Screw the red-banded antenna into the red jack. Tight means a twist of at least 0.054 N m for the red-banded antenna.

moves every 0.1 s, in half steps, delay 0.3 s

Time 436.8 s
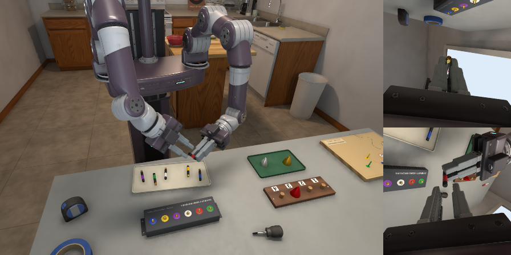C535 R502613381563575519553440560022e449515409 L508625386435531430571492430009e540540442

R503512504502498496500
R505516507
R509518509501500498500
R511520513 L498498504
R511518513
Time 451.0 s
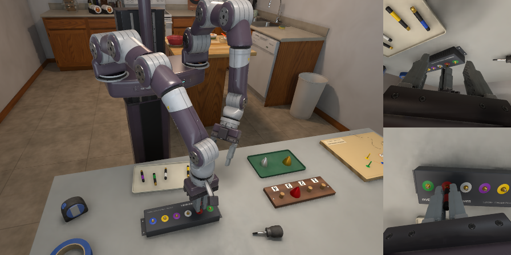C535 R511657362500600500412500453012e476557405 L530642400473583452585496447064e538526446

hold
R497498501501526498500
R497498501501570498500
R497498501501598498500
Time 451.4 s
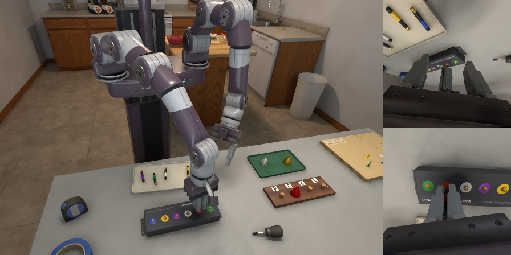C535 R511657362500600500412500453009e476558405 L530642400473583452585496447064e538526446

R497498501501608498500
R497498501501608498500
R497498501501608498500
R499498502501608498500
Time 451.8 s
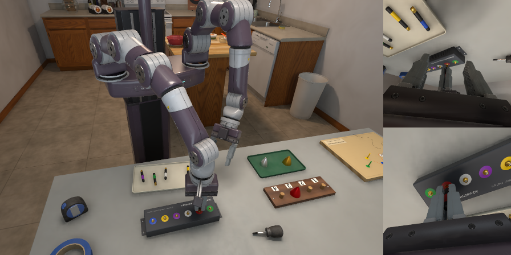C535 R511657362500600500400500507009e476557405 L530642400473583452585496447064e538526446

R499498502501608498500
R497498501500608496500
R497498501500608496500
R497498501502610496500
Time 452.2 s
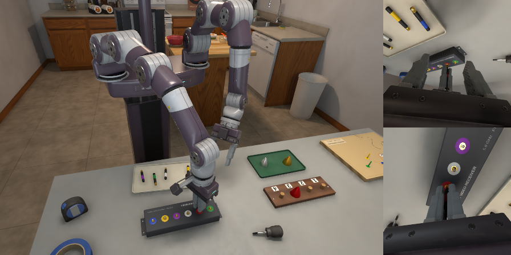C535 R511657362499600500438499579009e477558405 L530642400473583452585496447064e538526446

R497498501499610497500
R499498502499608497500
R497498501500608496500
R497498501500608496500
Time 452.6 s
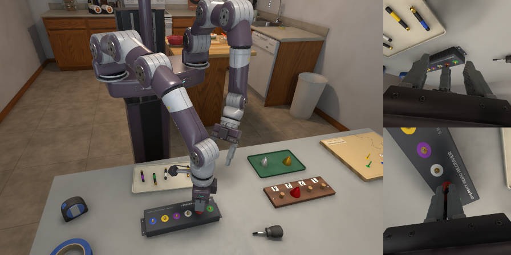C535 R511657362499600501518500598009e476558405 L530642400473583452585497447064e538526446

R497498501499608497500
R497498501499608497500
R497498501499608497500
R497498501499608497500
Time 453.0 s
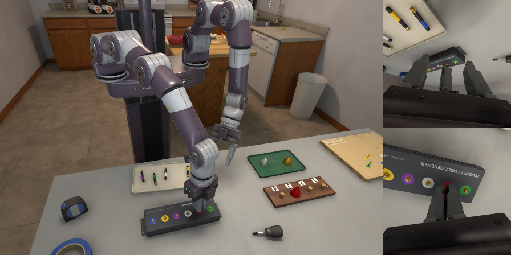C535 R511657362499600501585500553009e476558405 L530642400473583452585496447064e538526446

R497498501499608497500
R497498501498608499500
R497498501498608499500
R497498501499608497500
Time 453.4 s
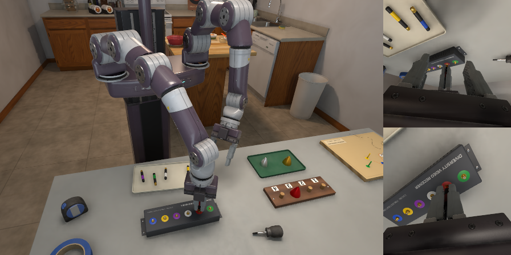C535 R511657362500600501596500473009e476558405 L530642400473583452585496447064e538526446

R497498501501608498500
R497498501500608500500
R497498501498608499500
R497498501499608497500
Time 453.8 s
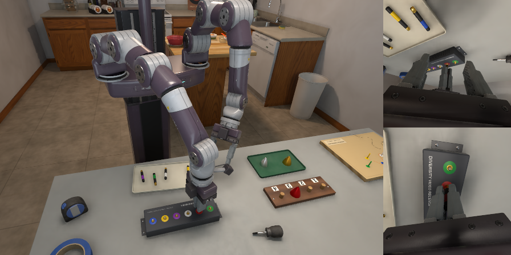C535 R511657362500600501545501410009e476557405 L530642400473583452585496447064e538526446

R497498501501610498500
R497498501500584500500
R497498501498538499500
hold
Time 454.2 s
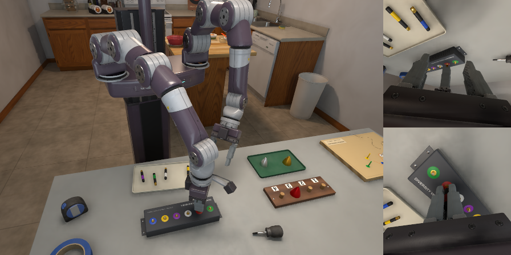C535 R511657362500600500463500407009e476557405 L530642400473583452585496447064e538526446

hold
R497498501500500500510
hold
hold
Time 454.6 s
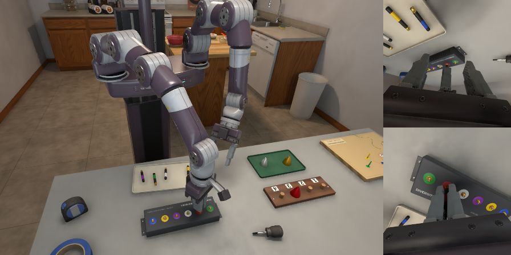C535 R511657362500600500439500421009e476557405 L530642400473583452585496447064e538526446

hold
R499496502498492499500
R499496502498454499500
R499498502499412502500
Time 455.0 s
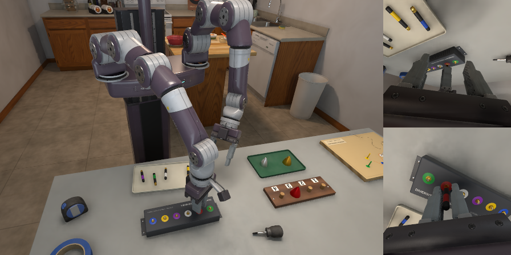C535 R511657362500600500439500421019e476558405 L530642400473583452585496447064e538526446

R499498502499394502500
R499498502500392500500
R499498502500392500500
R499498502497392501500
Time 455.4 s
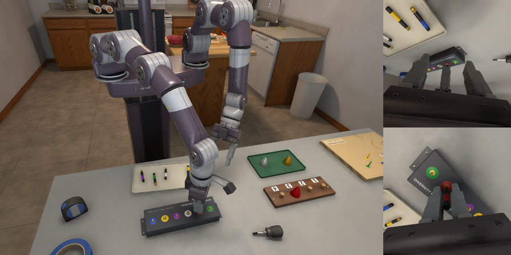C535 R511657362500600500480500402019e476557405 L530642400473583452585496447064e538526446

R496498503497392501500
R496498503499392502500
R499498502499392502500
R499498502499392502500
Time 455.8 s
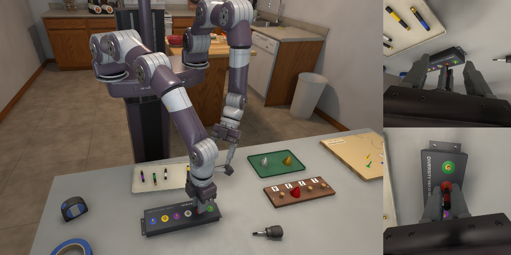C535 R511657362500600500559500419019e476557405 L530642400473583452585496447064e538526446

R499498502500392500500
R499498502500392500500
R497498501499392502500
R497498501497392501500
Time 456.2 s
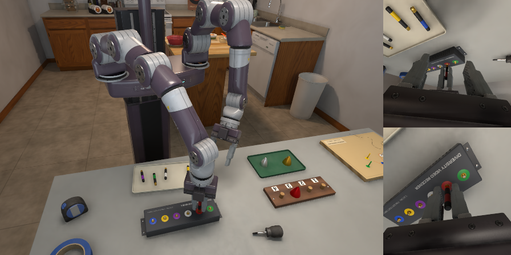C535 R511657362500600500599500490019e476557405 L530642400473583452585496447064e538526446

R498498504497392501500
R498498504499392502500
R499496502499390502500
R499498502497392501500
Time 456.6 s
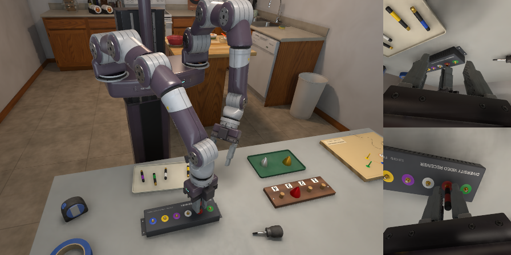C535 R511657362500600500574500567019e476557405 L530642400473583452585496447064e538526446

R499498502497392501500
R497498501499392502500
R497498501499392502500
R499498502499392502500
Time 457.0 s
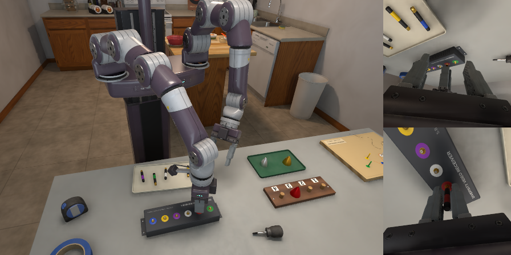C535 R511657362500600500500500600019e476557405 L530642400473583452585496447064e538526446

R499498502497392501500
R498498504498392499500
R498498504499392502500
R497496501499392502500
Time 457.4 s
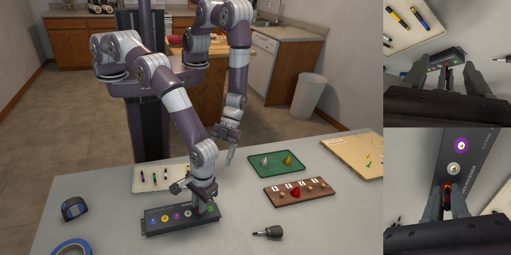C535 R511657362500600500419500559019e476557405 L530642400473583452585496447064e538526446

R497498501497392501500
R499498502498398499500
R499498502500438500500
R499498502500480500500
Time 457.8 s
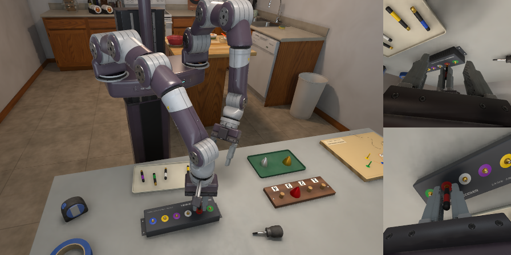C535 R511657362500600500400500490019e476557405 L530642400473583452585496447064e538526446

hold
hold
R497498501500500500481
hold
